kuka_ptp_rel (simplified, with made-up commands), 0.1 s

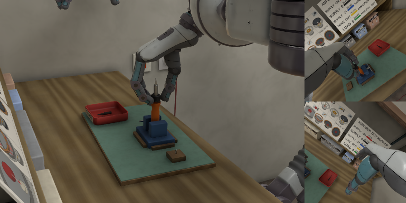R joints 55 136 -24 132 107 -31 29, 535 -450 315, 0 0 -100, 100 0 0, 119, tips 21 -14 152, 30 130 154, 6 130 155. L joints 126 9 -95 130 52 -93 101, 485 -204 126, 0 0 -100, -94 33 0, 19, tips 22 -39 153, 33 -79 155, 9 -78 155. Torso joints 290. Camera 963 510 451, -51 -78 -37, -84 54 2

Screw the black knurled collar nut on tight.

R: PTP_REL {A1 -0.26, A2 0.09, A3 0.08, A4 0.09, A5 -0.23, A6 0.17, A7 0.29}
L: PTP_REL {A1 0.27, A2 2.37, A3 -0.46, A4 0.46, A5 -0.44, A6 6.25, A7 -7.32}
L: GRIP(12.3)
L: SET_index({index_x 0.0, index_y 1.5, index_z 0.0})
L: SET_middle({middle_x 0.0, middle_y -3.0, middle_z 0.1})
SET_torso({t1 1.2})
